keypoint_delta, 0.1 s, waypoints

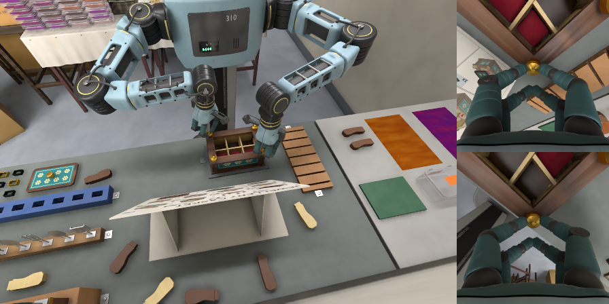R -85 597 511, -7 100 5, -57 0 -82, 15, tips 18 -15 129, 19 17 130, -19 5 127, -19 -5 127. L 128 596 413, 7 100 -6, 56 1 83, 15, tips 19 16 129, 19 -15 130, -19 -5 127, -19 5 127. Base. Camera 691, 0 82 57, 100 1 0

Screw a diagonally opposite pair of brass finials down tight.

R500504501493500489506500517t501519492i500469482m500480487r500520487 L499504498496499486507500512t499480491i500532481m500521486r500478486 B500500500
